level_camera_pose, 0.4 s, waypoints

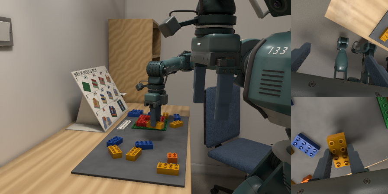R 44 283 891, 1 100 0, 44 0 90, 30. L 117 97 417, 0 100 0, -8 0 100, 110. Base. Camera 368, 0 20 98, 100 -2 0
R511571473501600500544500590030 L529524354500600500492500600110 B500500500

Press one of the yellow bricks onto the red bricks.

R513573498501600501526499597000
